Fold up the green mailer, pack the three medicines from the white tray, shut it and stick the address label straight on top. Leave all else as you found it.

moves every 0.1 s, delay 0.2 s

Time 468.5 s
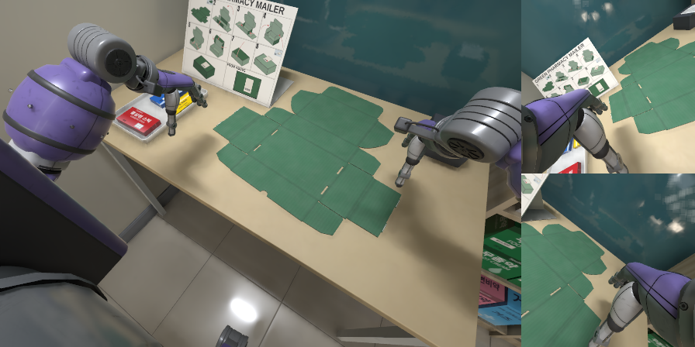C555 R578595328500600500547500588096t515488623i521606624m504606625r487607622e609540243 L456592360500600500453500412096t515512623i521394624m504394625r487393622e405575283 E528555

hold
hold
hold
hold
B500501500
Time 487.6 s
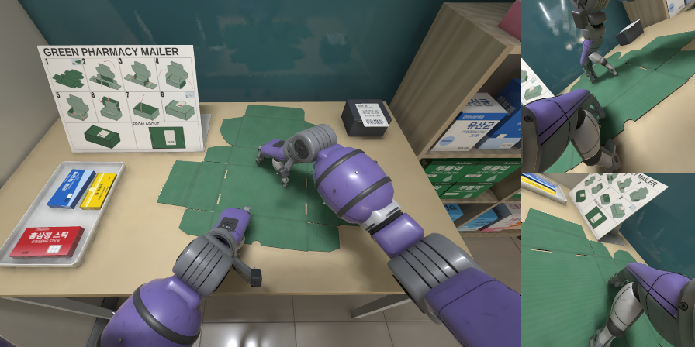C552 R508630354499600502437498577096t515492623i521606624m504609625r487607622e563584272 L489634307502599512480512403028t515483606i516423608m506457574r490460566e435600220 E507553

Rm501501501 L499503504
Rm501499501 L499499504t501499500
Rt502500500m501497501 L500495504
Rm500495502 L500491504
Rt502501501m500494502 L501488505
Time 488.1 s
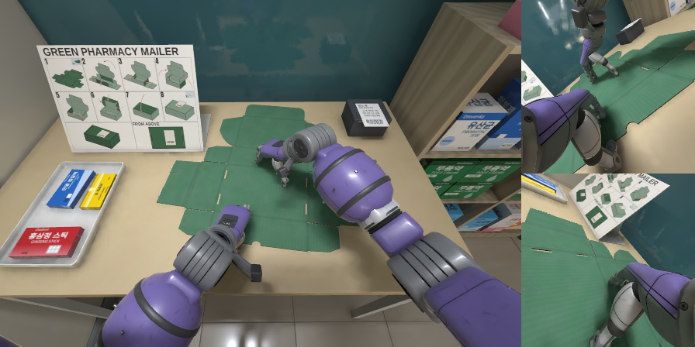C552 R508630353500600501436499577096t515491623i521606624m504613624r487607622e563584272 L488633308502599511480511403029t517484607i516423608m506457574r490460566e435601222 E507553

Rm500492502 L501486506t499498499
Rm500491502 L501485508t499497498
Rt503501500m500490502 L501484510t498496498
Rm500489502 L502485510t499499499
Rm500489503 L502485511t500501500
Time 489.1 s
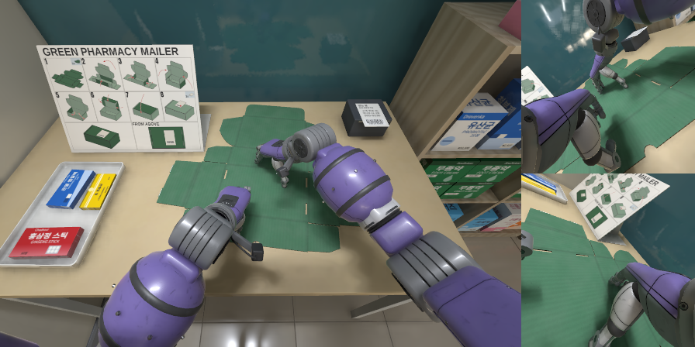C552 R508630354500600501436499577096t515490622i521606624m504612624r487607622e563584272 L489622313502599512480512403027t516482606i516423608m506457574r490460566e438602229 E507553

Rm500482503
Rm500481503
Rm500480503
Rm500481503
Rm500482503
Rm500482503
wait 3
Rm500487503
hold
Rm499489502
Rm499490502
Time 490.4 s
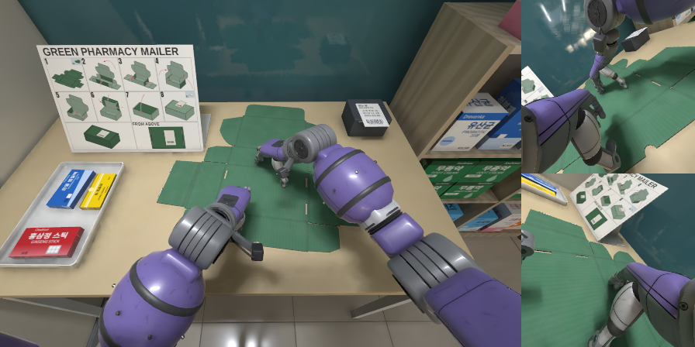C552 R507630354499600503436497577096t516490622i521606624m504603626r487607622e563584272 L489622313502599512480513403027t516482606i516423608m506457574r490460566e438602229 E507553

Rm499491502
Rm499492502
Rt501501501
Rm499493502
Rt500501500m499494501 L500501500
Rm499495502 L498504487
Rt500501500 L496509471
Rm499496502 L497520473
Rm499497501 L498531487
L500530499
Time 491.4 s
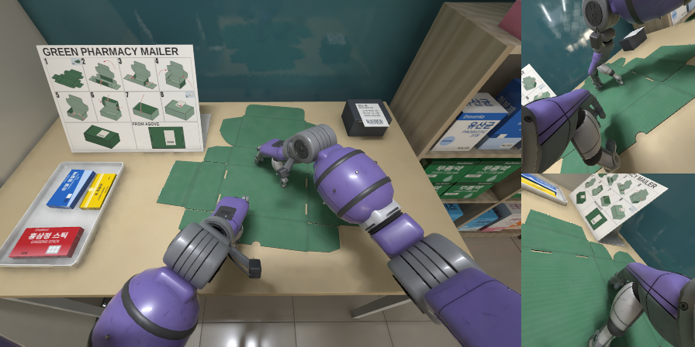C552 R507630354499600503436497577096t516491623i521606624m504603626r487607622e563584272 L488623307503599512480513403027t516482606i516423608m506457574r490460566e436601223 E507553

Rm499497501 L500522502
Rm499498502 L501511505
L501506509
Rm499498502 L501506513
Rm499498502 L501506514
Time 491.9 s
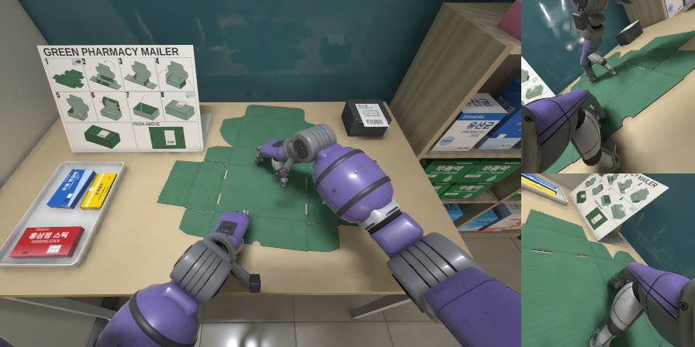C552 R508630354499600502436498577096t516492623i521606624m504604625r487607622e563584272 L488634305502599512480512403027t516482606i516423608m506457574r490460566e434600218 E507553

Rm499499502 L500506510
L499506506
L499503505
Rm499500501 L499499505t500499500
L500495505e496500504
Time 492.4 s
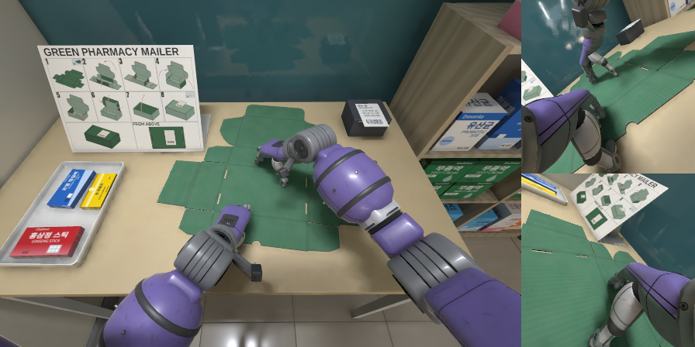C552 R508630354499600502436497577096t516493623i521606624m504605626r487607622e563584272 L489634308502599511480512403029t516484607i516423608m506457574r490460566e436601222 E507553

L500491505e497500506
Rm499501501 L500488506
L501487506t499497499
Rm500502501 L501485508t499496498
L501485509t499498499
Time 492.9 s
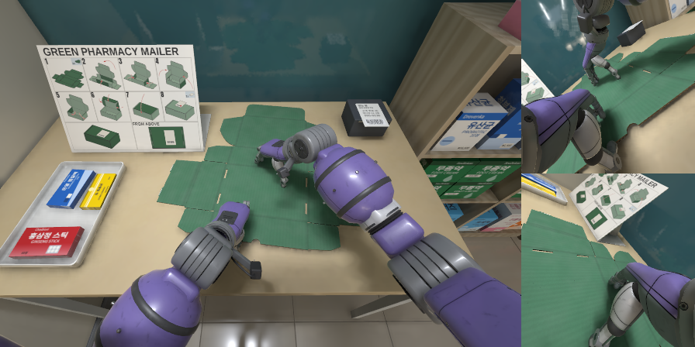C552 R508629353499600502436498577096t516493623i521606624m504605626r487607622e563584272 L488631309502599512480512403030t517485608i516423608m506457574r490460566e435601223 E507553

Rm500502500 L501485510
L502487510t500501500
Rt499499500 L501491508
Rm499502501 L500496505
hold
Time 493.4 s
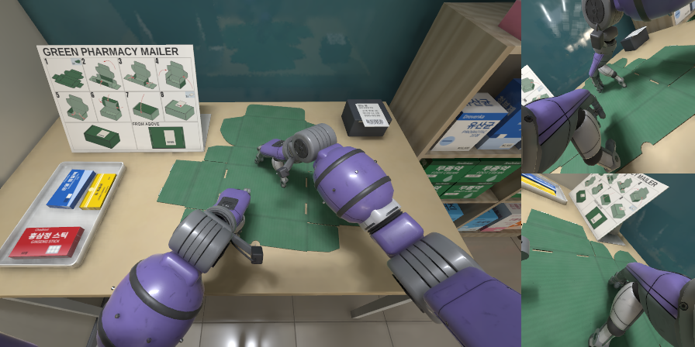C552 R508630353499600502436498577096t516493623i521606624m504605625r487607622e563584272 L489623312502599512480513403027t516482606i516423608m506457574r490460566e437602228 E507553

Rm499503501
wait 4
Rm500504501
hold
hold
hold
Rt499499499
hold
Rm500505501
hold
hold
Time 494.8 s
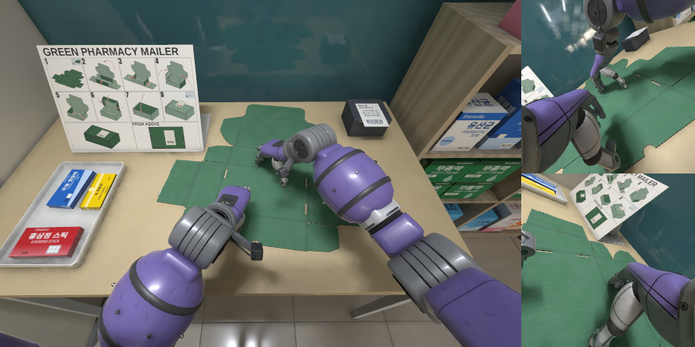C552 R508630353499600502437498577096t516493623i521606624m504606625r487607622e563584272 L489622313502599512480513403027t516482606i516423608m506457574r490460566e437602230 E507553

hold
Rm499505500
hold
hold
hold
hold
Rm499505499
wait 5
Rm499505501
hold
hold
hold
Rm500506501
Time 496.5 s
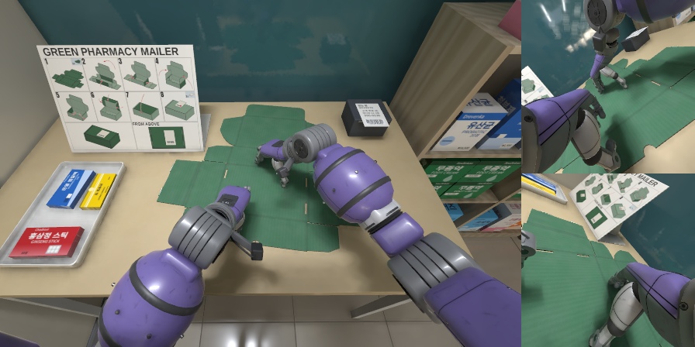C552 R508630353499600502436498577096t516493623i521606624m504606625r487607622e563584272 L489622313502599512480513403027t516482606i516423608m506457574r490460566e437602230 E507553

hold
hold
hold
Rm499506500
hold
Rm499506499
Rt498499500
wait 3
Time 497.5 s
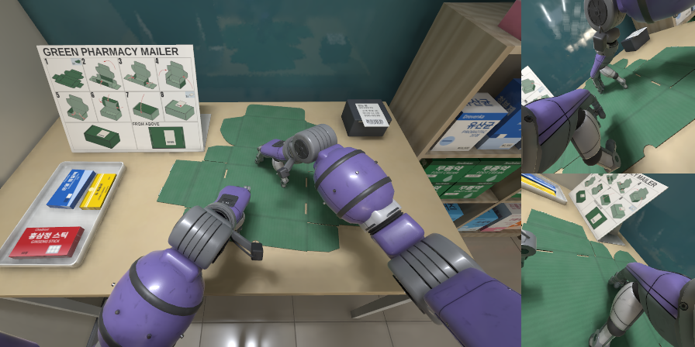C552 R508630353499600502437498577096t516493623i521606624m504606625r487607622e563584272 L489622313502599512480513403027t516482606i516423608m506457574r490460566e437602230 E507553

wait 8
Rt499499500
hold
hold
hold
Rm500506500
hold
hold
hold
hold
Rm499506501
hold
hold
Rm499507500
hold
hold
hold
Rm499507499
hold
hold
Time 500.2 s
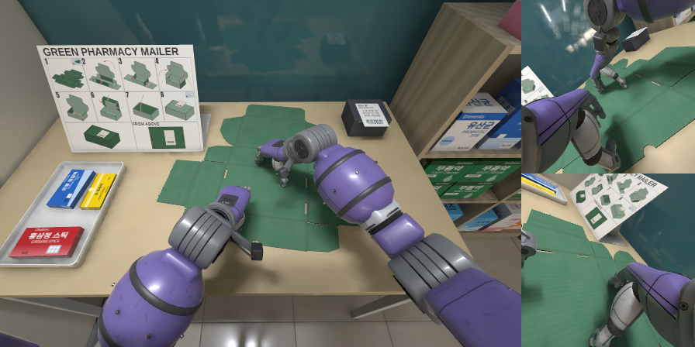C552 R508629353499600502437498577096t516493623i521606624m504606626r487607622e563584272 L489622313502599512480513403027t516482606i516423608m506457574r490460566e437602230 E507553

hold
Rm500503500
hold
Rm500502500
hold
Rm500501501
Rm500500501
hold
Rm500500501
Rm500499501
Rm500499502
Rm500498502
hold
hold
Rm501497502
hold
hold
Rm500496501
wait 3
Rm501495502
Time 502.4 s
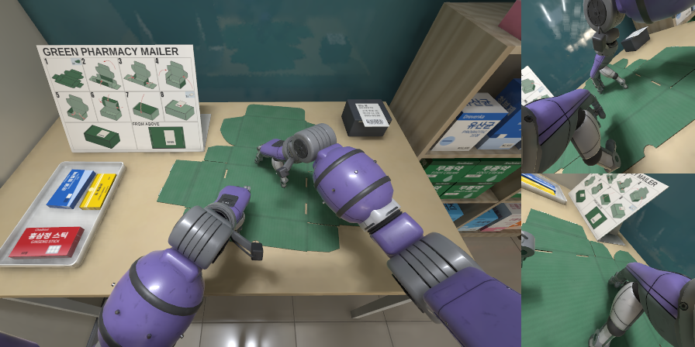C552 R508630353499600502437498577096t516492623i521606624m504608625r487607622e563584272 L489622313502599512480513403027t516482606i516423608m506457574r490460566e437602229 E507553

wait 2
Rt498500500
Rm501494502 L500501499
L498504485
L495510471500501500500
L496521474
Rm500493503 L498531489
L500529499499500500500
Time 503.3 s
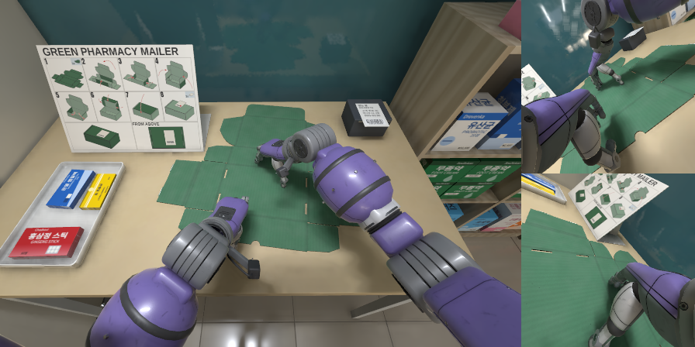C552 R508630354499600502437498577096t516492623i521606624m504608625r487607622e563584272 L488625306503599512479513403027t516482606i516423608m506457574r490460566e435601223 E507553

L500520502
L500510501
Rm501493502
Rm501492502
hold
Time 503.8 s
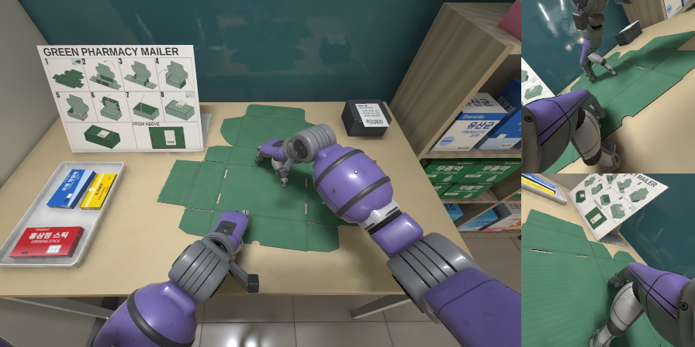C552 R508630354499600502437498577096t516492623i521606624m504608626r487607622e563584272 L488634304503599512479512403027t516482606i516423608m506457574r490460566e433600218 E507553

Lt501502501
hold
Rm501491501
hold
hold
Lt501502501
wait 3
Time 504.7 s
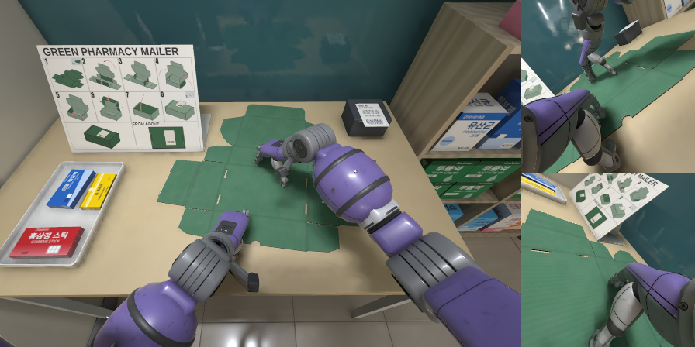C552 R507630354499600502437498577096t516491623i521606624m504607625r487607622e562584272 L488634304503599511479512403028t516483607i516423608m506457574r490460566e434600218 E507553

Rm501490503
hold
hold
hold
Lt501502500
hold
Rm501489502
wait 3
L500506505t502502501
L501506509
Rm502489502 L501506512
L501507513t501500500
hold
Rm502488502 L500507505t499499500
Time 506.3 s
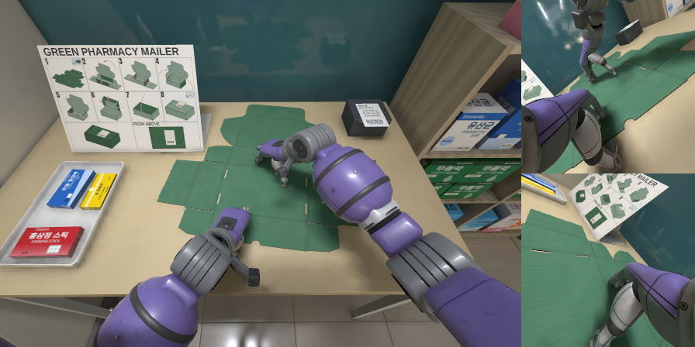C552 R508630354499600502437498577096t515491623i521606624m504607625r487607622e563584272 L488633306503599511479511403029t517484607i516423608m506457574r490460566e434600221 E507553

hold
Lt499499500
Lt499498499
hold
Lt498498499
Lt498498499
Rm501487502
Lt498498499
L499506504
Lt498498499
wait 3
Rm502486503 Lt498497499
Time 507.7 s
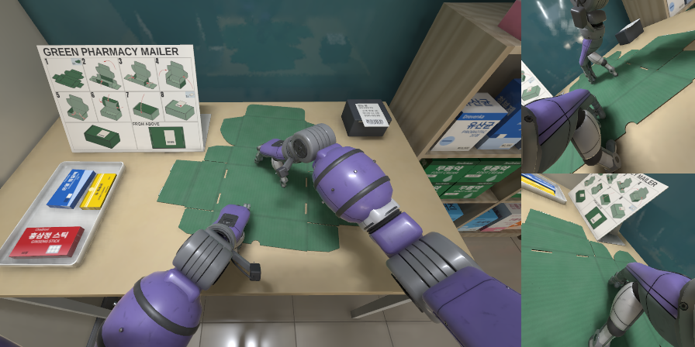C552 R507630354499600502437498577096t516491623i521606624m504607625r487607622e562584272 L489634308503599511480511403028t516483606i516423608m506457574r490460566e435601222 E507553

hold
hold
hold
Rm501486502
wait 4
Rm502485502
Rm502485501
hold
hold
Lt497498500
Rm501489502 L499505505
L499504505
Rm500491503 L499503505
L499501504
Rm500492503 L499500504t498497499
Rm500493502 L499499504
Rm500494502 L499498504
hold
Rm500495502
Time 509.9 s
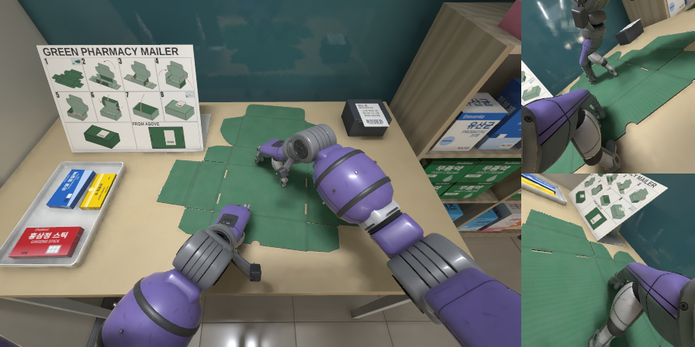C552 R507629354499600503437497577096t515491623i521606624m504603626r487607622e563584272 L489633308503599511480511403028t516483607i516423608m506457574r490460566e435601222 E507553

Rm500496502
Lt498497498
Rm500497502
hold
Rm500498502 Lt498497498
Rm500499501
hold
Rm500499501
Rm500500501
hold
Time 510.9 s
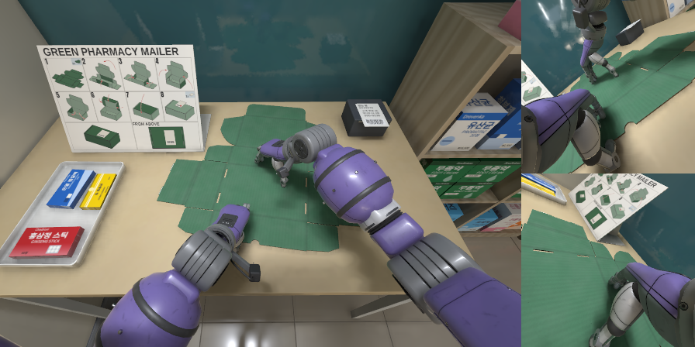C552 R508630354499600502437498577096t515493623i521606624m504604626r487607622e563584272 L488633308503599512479512403027t516482607i516423608m506457574r490460566e435601222 E507553

Rm500500501 Lt499498498
Rm500501501
hold
Rt499499500
Rm500502501
hold
Rt499499499 Lt500499498
Rm500503501 L500499504
hold
hold
Rm500503501
Rt500499500
Rm500504500
Lt500500499
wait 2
Rm500504501
hold
Rm500505501 L500499504
L500498504
L501497504
L501497505
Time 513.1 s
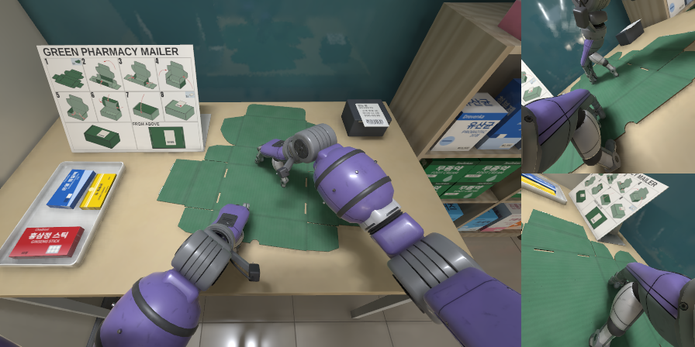C552 R508630353499600502437498577096t516493623i521606624m504605625r487607622e563584272 L488633308503599512479512403027t516482606i516423608m506457574r490460566e434601222 E507553

L501496505
Rm500506500
L501496504
L501496504
hold
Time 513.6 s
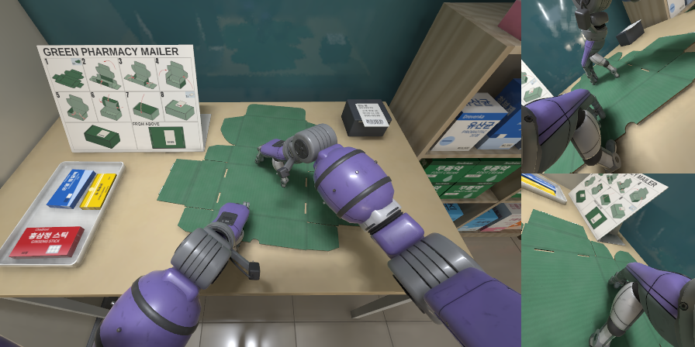C552 R508630354499600502437498577096t516494623i521606624m504606626r487607622e563584272 L488632309502599512479512403028t516483607i516423608m506457574r490460566e435601223 E507553

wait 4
Rm499506500
hold
Lt499498498
hold
hold
Rt501498500m500506500
hold
hold
Rm500506499
hold
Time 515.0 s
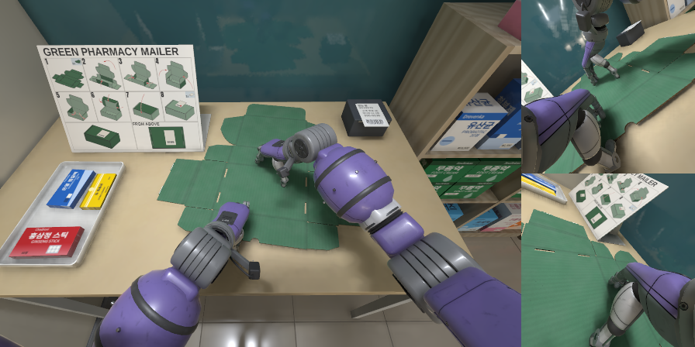C552 R508630354499600502437498577096t516494623i521606624m504606625r487607622e563584272 L488632309502599512479512403028t516483606i516423608m506457574r490460566e435601223 E507553

hold
Rm500504500
Rm500503501
hold
Rm500502501
hold
hold
Rt502498500m501501501 Lt500499499
hold
hold
Rm500500501
hold
hold
Rm500500501
Rm500499501
Rt502498499
hold
Rm501498501
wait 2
Lt500498498
Rm500497502
hold
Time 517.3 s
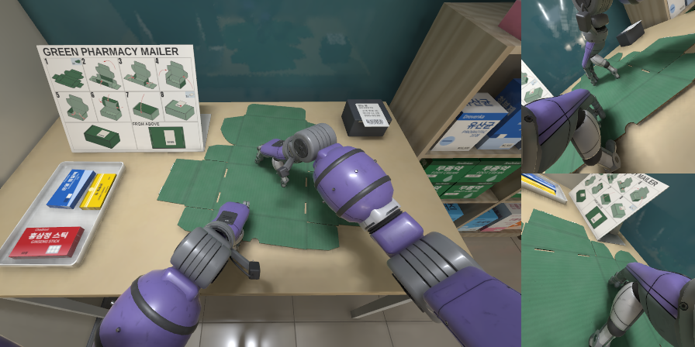C552 R508630354500600502436498577096t516493623i521606624m504608625r487607622e563584272 L488632309502599512479512403028t516483606i516423608m506457574r490460566e435601223 E507553

hold
hold
Rt503499500m500496502
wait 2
R502513497496500498500
hold
Rm501495502
Rm501495502
L500497504
L500496505
L499495506500501500500
Rm501494502 L499495506
L499495507
Rt501499500 L499494506e497500507
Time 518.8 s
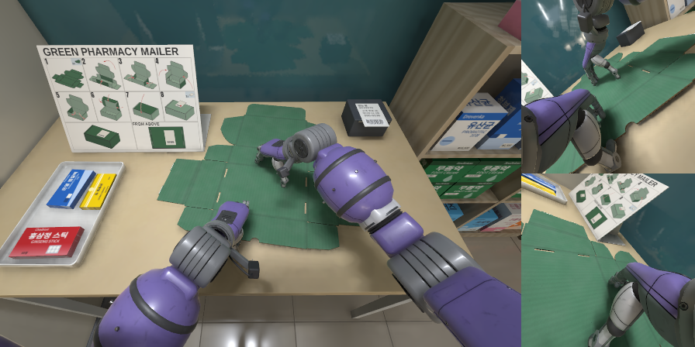C552 R508630354499600502436498577096t517492622i521606624m504608625r487607622e563584272 L488631309502599511479512403028t517483607i516423608m506457574r490460566e434601223 E507553

L500493506
Rm501493502 L500493506
L501493507t498498498
L501492508
Rt501499500 L501491508t498497498
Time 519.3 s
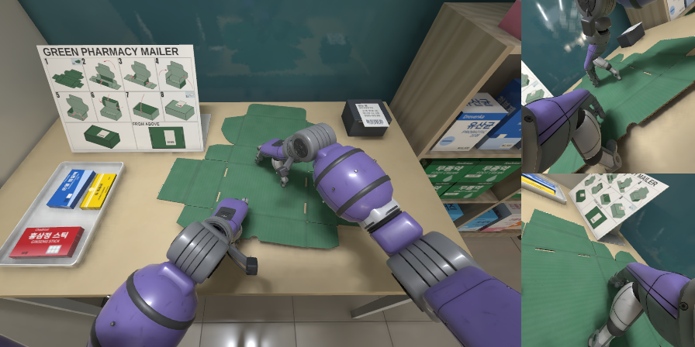C552 R508630354500600502437498577096t517492623i521606624m503608625r487607622e563584272 L488629310502599511478511403028t517483607i516423608m506457574r490460566e433601225 E507553

Rm502492502 L501491508
Rt499498500 L501494506t499499499
L501494505t500502501
Rt498500500m502492502 L501493506t501502501
L501493506t501502501
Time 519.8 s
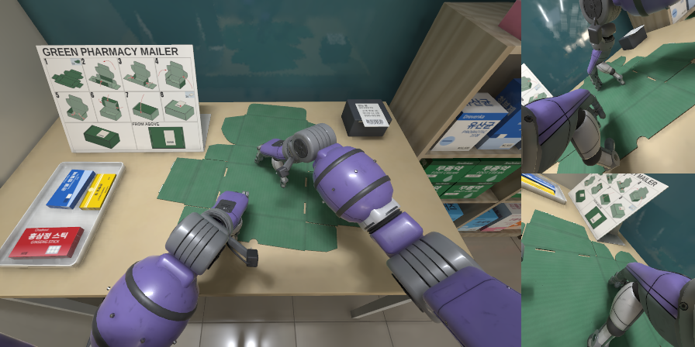C553 R508630354499600502437498577096t518492623i521606624m503608625r487607622e562584272 L488625312503599512478512403025t515480605i516423608m506457574r490460566e434601228 E507553

Rm503491502 L500494505
Rt498501500 L500497503
hold
Rt497501500
hold
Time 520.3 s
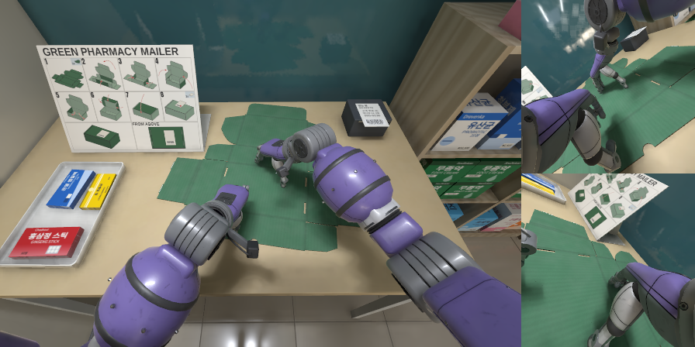C552 R508630354499600502437498578096t517491623i521606624m504607625r487607622e562584272 L488622314503599512478512403028t516483607i516423608m506457574r490460566e435602231 E507553

Rm503490503
Rt496501500
hold
hold
Rt496501500m503489502
hold
Rt495501500
hold
Rm503489502
hold
Rm503488502
hold
hold
Rm503488503
hold
hold
hold
hold
Rm503487502
hold
Rt498501500
hold
hold
hold
hold
hold
Rm503487502
hold
Rm503486502
Rt498502500
hold
Rt499502500
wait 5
Rm502485503
hold
hold
Rt499501501
hold
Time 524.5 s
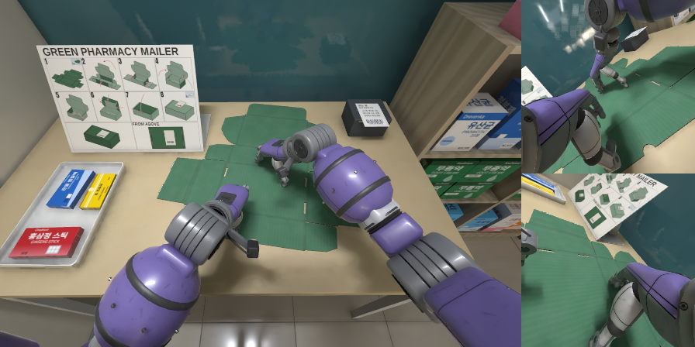C552 R508630354499600502437498578096t515491622i521606624m504607625r487607622e563584272 L488622314503599512478512403028t516483607i516423608m506457574r490460566e436602231 E507553

hold
R503513495 L498503489
L495508473500501500500
L495519473
L497530487
L500530498
Rt500501500 L500523501
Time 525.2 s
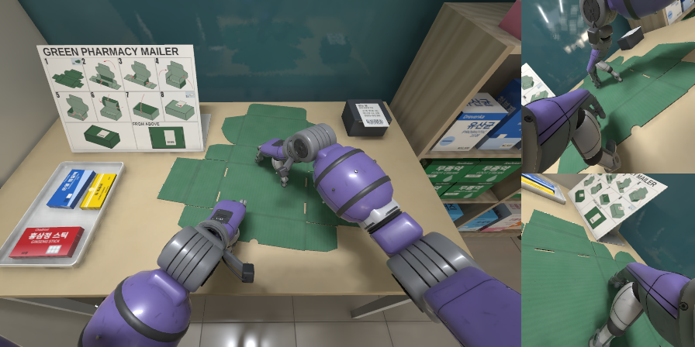C552 R508630354499600502437498578096t515491623i521606624m504607626r487607622e563584272 L487626306503599512478512403028t516483607i516423608m506457574r490460566e432600222 E507553

Rm502485502 L501512504
L501506507
L501506512
L501506513
Rm502488502 L501506510
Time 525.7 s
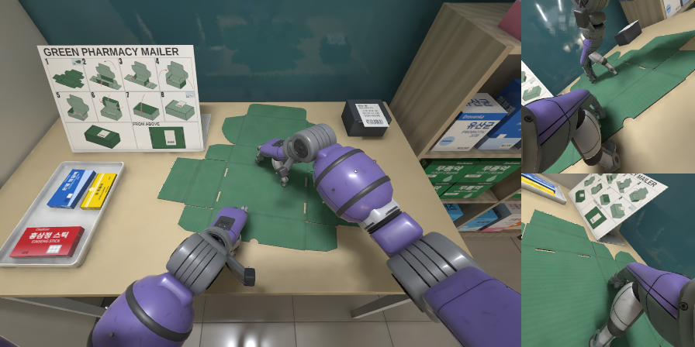C552 R508630354499600502437498577096t515492623i521606624m504605625r487607622e563584272 L487634307503599511477512403028t516483607i516423608m506457574r490460566e432600221 E507553

L500506506
Rm502491502 L499504504502500499500
Rt501500500m502492502 L499501503504500499500
Rm501493502 L500498502508500498500
Rm501494502 L500497502511500498500t500498499
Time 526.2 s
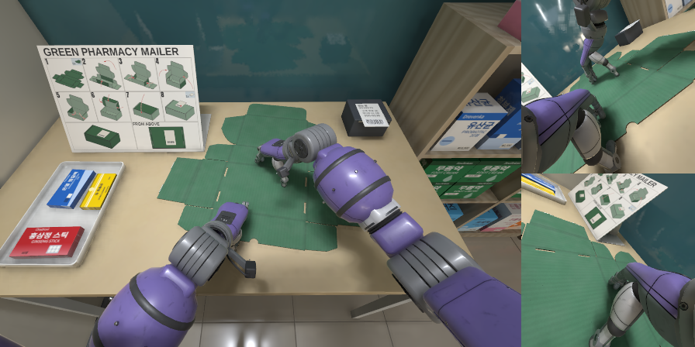C552 R508630354499600503437497577096t515492623i521606624m505602625r487607622e563584272 L487633310503599512477512403029t516484607i516423608m506457574r490460566e433600224 E507553

Rm501495502 L500496502513500497500
L499495502514500496500
Rm501496502 L500494502515500496500e497494479
Rm501497502 L500493502516500496500t499497499
Rm501498502 L500492502514500497500t499496498
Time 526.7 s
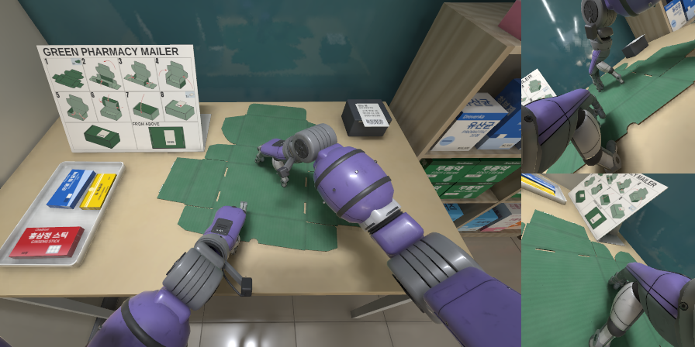C552 R508630354499600503437497577096t515492623i521606624m505603625r487607622e563584272 L487631310508595531478532408029t517484607i516423608m506457574r490460566e431598215 E507553

Rt501500500 L500492503512500497500
Rm500499502 L500492504509500498500
L501491505507500498500
Rm500499502 L501491506
Rt502499500m501499501 L501492507t499497498
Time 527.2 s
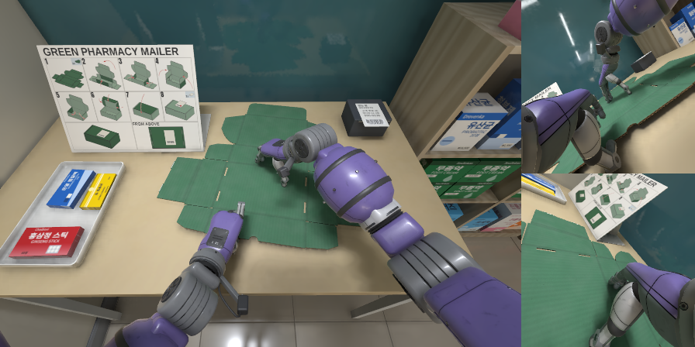C552 R508629354499600502437498577096t515493623i521606624m504604626r487607622e563584272 L487628309512586549480550416028t516483607i516423608m506457574r490460566e433595205 E507553

Rm501500501 L501494510499499500500
L501496512495499501500
Rt500497500m501500501 L501500512489500503500t500501500
L501500511485500504500
Rm501501501 L501498512482500504500t501503501
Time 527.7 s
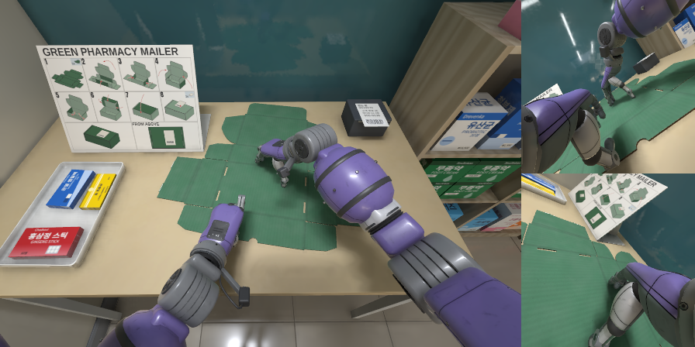C552 R508630354499600502437498577096t516492623i521606624m504605626r487607622e563584272 L487625312511587548481550415025t515480605i516423608m506457574r490460566e433596207 E507553

L503495512480500505500
Rt500499499 L502494509485501504500e504506537
Rm501502501 Le501502518
Rt499501500 L499500501498500500500
Rt499502501
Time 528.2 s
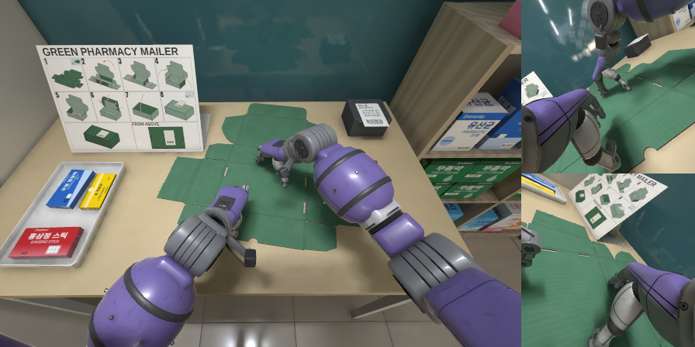C552 R508630354499600502437498577096t516491623i521606624m504605625r487607622e563584272 L488623316505597522478522405028t516483606i516423608m506457574r490460566e432601227 E507553

Rm501502501
hold
Rm501503501
Rt499501500
Rt499500499
hold
Rt499501500 L500501501
Rt499501500m501503502
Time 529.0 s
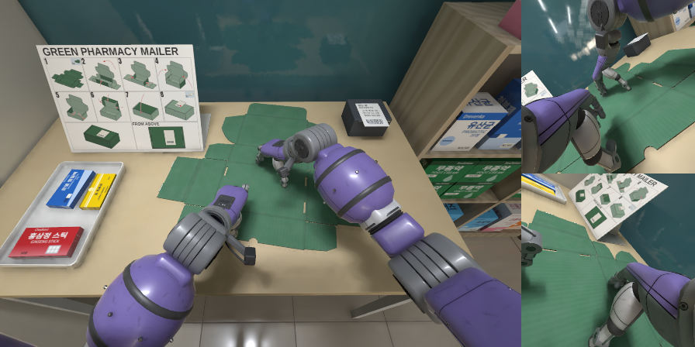C552 R508629354499600502437498577096t516492623i521606624m504606625r487607622e563584272 L488623316505598520478521405028t516483606i516423608m506457574r490460566e432601228 E507553

hold
hold
hold
hold
Rm501504500
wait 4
Rm501504500
hold
hold
hold
Rm501505501
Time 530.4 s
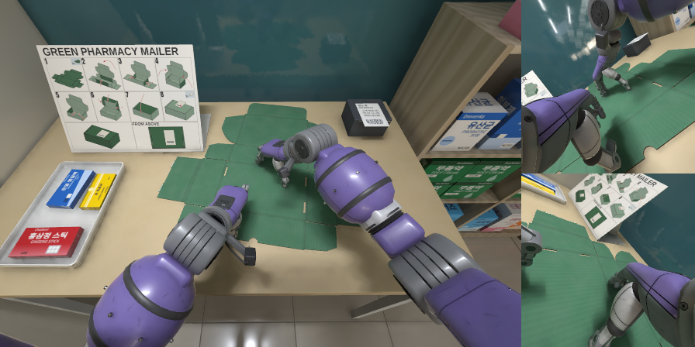C552 R508630353499600502437498577096t516492623i521606624m504606625r487607622e563584272 L488623316505598520478521405028t516483606i516423608m506457574r490460566e432601228 E507553

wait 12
Rt498501500
hold
hold
Rm501506500
hold
hold
hold
hold
hold
hold
hold
hold
hold
Rm501506501
hold
hold
hold
hold
Rm501506500
Rt499500500
Rm501506499
hold
hold
Rm500506500
hold
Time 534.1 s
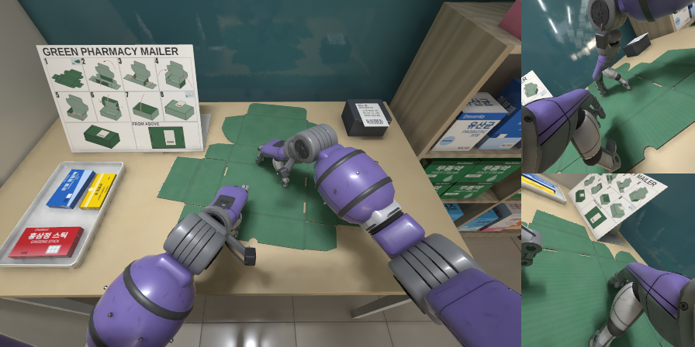C552 R508630353499600502437498578096t515492622i521606624m504606625r487607622e563584272 L488623316505598520478521405028t516483606i516423608m506457574r490460566e432601228 E507553

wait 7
Rt500500501
Rm501506501
hold
hold
hold
hold
Rm501507500
R500507498 L500498501
R500495498 L500494500
R500483499m501506499 L499490499
R500472501t500497500m500499499 L499488497
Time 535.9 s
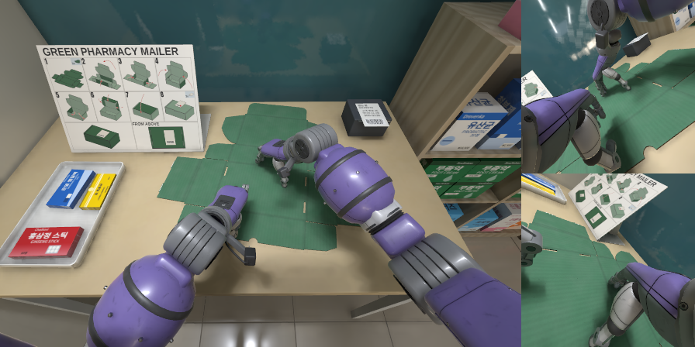C552 R508629353500600502437498577096t516492624i521606624m504607626r487607622e563584272 L488623316505598520478521405028t516483606i516423608m506457574r490460566e432601228 E507553

R500475499t500496500m499495500 L500490497
R500488499m499495500
L500500500
Rt500499500m500498500
hold
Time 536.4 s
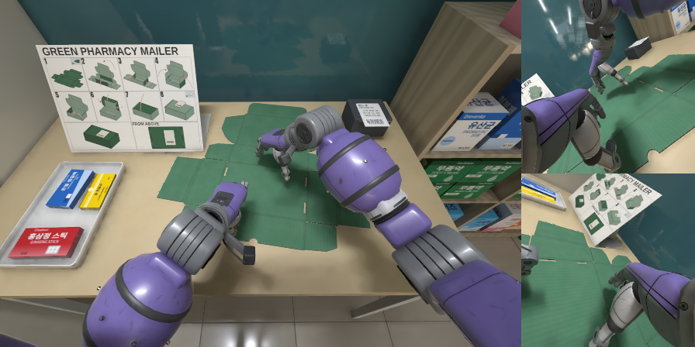C553 R508620352501600499436501577096t515489623i521606624m504608625r487607622e564582274 L488618315505598520478521405028t516483606i516423608m506457574r490460566e433601228 E507553

hold
hold
R500502499 L500501499
hold
hold
hold
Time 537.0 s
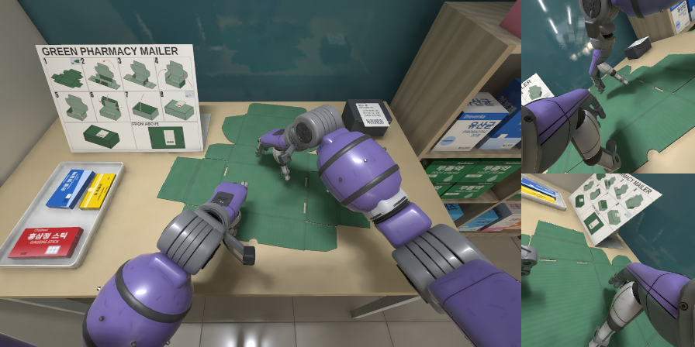C553 R508620352501600499436502577096t515488623i521606624m504606625r487607622e564582274 L488618314505598520478521405028t516483606i516423608m506457574r490460566e433601228 E507553

Rm500499500
Ri498500500m500485500r500492501
Ri496500500m500453485r500462496
Ri495500500m501446465r502438471
Rm502461454r502448450
Ri498500500m502484466r503475455
Rm501495484r501496475
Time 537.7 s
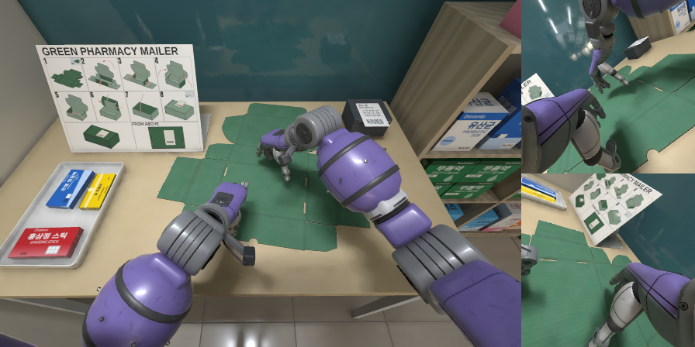C553 R508620352501600499436502577080t515488623i517606624m504560609r487564614e564582274 L488618314505598520478521405028t516483606i516423608m506457574r490460566e433601228 E507553

hold
Rr500501496
R506501500500506500500t500510501i500495501 L495501502500502500500
R516502500499516500500t500512502i500489502 L487503506499506501500
R524503499498523500500t500513501i500488501 L479504509499510501500
